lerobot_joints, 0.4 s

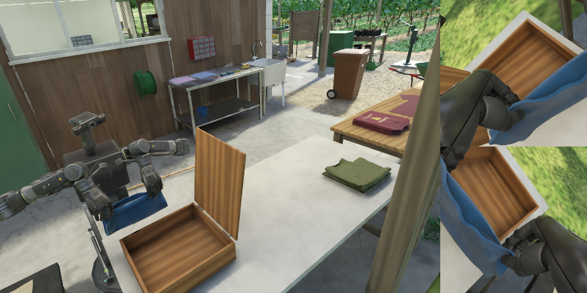R joints 121 31 -81 97 90 -87 48, 506 -67 253, -13 -5 -99, 93 34 -14, 3, tips 21 34 125, 29 54 126, 6 51 127, -13 48 122, -28 49 109. L joints 111 37 -68 102 81 -101 57, 503 132 251, -14 1 -99, -99 10 14, 5, tips 18 -33 125, 21 -54 127, 1 -51 127, -13 -47 122, -28 -49 109. Torso joints 186. Base. Camera 1502 -128 982, -73 49 -47, 59 80 -9
{"right_j1.pos": 120.7, "right_j2.pos": 30.9, "right_j3.pos": -81.1, "right_j4.pos": 97.0, "right_j5.pos": 89.6, "right_j6.pos": -87.4, "right_j7.pos": 47.8, "right_grip.pos": 3, "right_thumb_x.pos": 21.3, "right_thumb_y.pos": 34.4, "right_thumb_z.pos": 125.0, "right_index_x.pos": 29.3, "right_index_y.pos": 53.9, "right_index_z.pos": 126.4, "right_middle_x.pos": 6.2, "right_middle_y.pos": 51.1, "right_middle_z.pos": 126.5, "right_ring_x.pos": -12.8, "right_ring_y.pos": 47.6, "right_ring_z.pos": 122.1, "right_little_x.pos": -27.7, "right_little_y.pos": 49.2, "right_little_z.pos": 109.2, "left_j1.pos": 111.5, "left_j2.pos": 36.8, "left_j3.pos": -68.2, "left_j4.pos": 101.9, "left_j5.pos": 80.7, "left_j6.pos": -101.3, "left_j7.pos": 56.7, "left_grip.pos": 5, "left_thumb_x.pos": 18.2, "left_thumb_y.pos": -32.6, "left_thumb_z.pos": 125.1, "left_index_x.pos": 20.6, "left_index_y.pos": -53.6, "left_index_z.pos": 126.5, "left_middle_x.pos": 1.0, "left_middle_y.pos": -51.2, "left_middle_z.pos": 127.0, "left_ring_x.pos": -12.7, "left_ring_y.pos": -46.9, "left_ring_z.pos": 122.2, "left_little_x.pos": -27.8, "left_little_y.pos": -49.3, "left_little_z.pos": 109.4, "t1.pos": 185.8, "forward.pos": 0.0, "left.pos": 0.0, "turn_left.pos": 0.0}

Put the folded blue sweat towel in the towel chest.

{"right_j1.pos": 120.1, "right_j2.pos": 22.2, "right_j3.pos": -81.7, "right_j4.pos": 86.0, "right_j5.pos": 87.8, "right_j6.pos": -86.5, "right_j7.pos": 45.2, "right_grip.pos": 0, "right_thumb_x.pos": 19.2, "right_thumb_y.pos": 67.3, "right_thumb_z.pos": 110.0, "right_index_x.pos": 20.0, "right_index_y.pos": 35.9, "right_index_z.pos": 117.7, "right_middle_x.pos": 5.1, "right_middle_y.pos": 40.7, "right_middle_z.pos": 121.0, "right_ring_x.pos": -12.8, "right_ring_y.pos": 47.9, "right_ring_z.pos": 122.0, "right_little_x.pos": -27.6, "right_little_y.pos": 49.8, "right_little_z.pos": 109.2, "left_j1.pos": 110.8, "left_j2.pos": 39.5, "left_j3.pos": -67.8, "left_j4.pos": 95.2, "left_j5.pos": 79.4, "left_j6.pos": -99.6, "left_j7.pos": 47.3, "left_grip.pos": 1, "left_thumb_x.pos": 18.6, "left_thumb_y.pos": -66.4, "left_thumb_z.pos": 110.3, "left_index_x.pos": 19.6, "left_index_y.pos": -32.7, "left_index_z.pos": 117.3, "left_middle_x.pos": 5.2, "left_middle_y.pos": -38.7, "left_middle_z.pos": 120.9, "left_ring_x.pos": -12.6, "left_ring_y.pos": -46.6, "left_ring_z.pos": 122.1, "left_little_x.pos": -27.7, "left_little_y.pos": -49.8, "left_little_z.pos": 109.4, "t1.pos": 185.8, "forward.pos": 0.0, "left.pos": 0.1, "turn_left.pos": 0.0}
